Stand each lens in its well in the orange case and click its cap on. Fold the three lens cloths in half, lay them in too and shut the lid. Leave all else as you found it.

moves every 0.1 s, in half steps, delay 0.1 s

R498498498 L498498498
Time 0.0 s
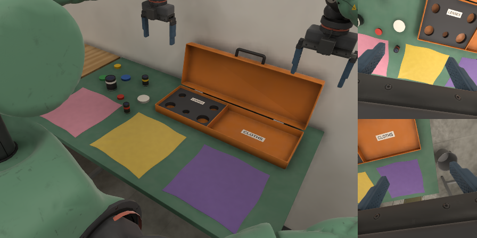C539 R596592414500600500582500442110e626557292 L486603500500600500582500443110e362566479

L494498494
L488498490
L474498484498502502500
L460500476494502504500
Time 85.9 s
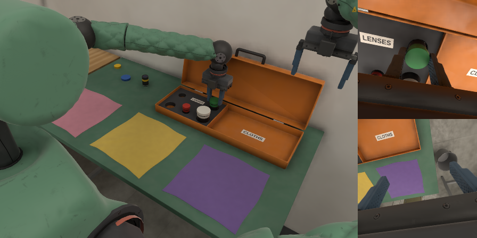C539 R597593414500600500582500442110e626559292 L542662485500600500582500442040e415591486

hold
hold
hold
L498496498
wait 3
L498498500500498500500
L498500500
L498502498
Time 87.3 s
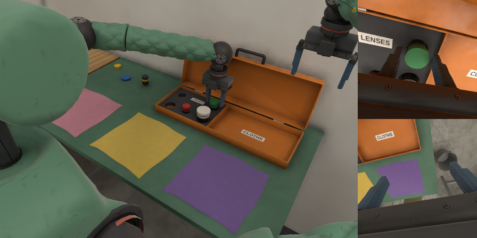C539 R596593414500600500582500442110e626559292 L542663485500600500582500443059e416592486

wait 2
L498490500
L496480500
L494462502
L488450506
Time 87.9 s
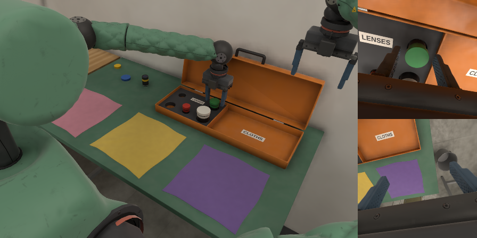C539 R597593414500600500582500442110e626559292 L542662485500600500582500443059e416591486

L466452520500500498500
L440464538e452488504
L422480552
L420488557
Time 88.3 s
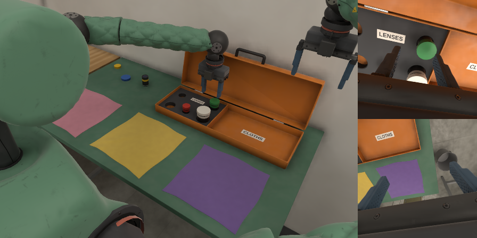C539 R597593414500600500582500442110e626559293 L536654489500600500582500443059e409588486

L420498553
L420500553e444510502
L420500553e446508500
L418496557e446504498
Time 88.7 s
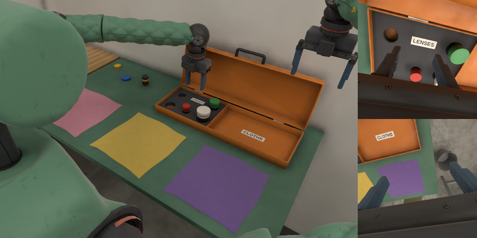C539 R596593414500600500582500442110e626559292 L520653500501600500582499443059e393588487

L420500555e446510496
L420496555e450510496
L418498555e450508494
L420498553
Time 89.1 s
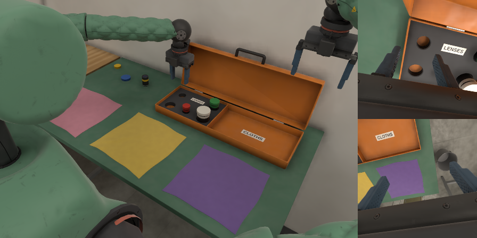C539 R596593414500600500582500442110e626558292 L503653511501600500582499443059e379588486

L420498555
L422496554
L422498552e462506492
L418498553500500500497e464504492
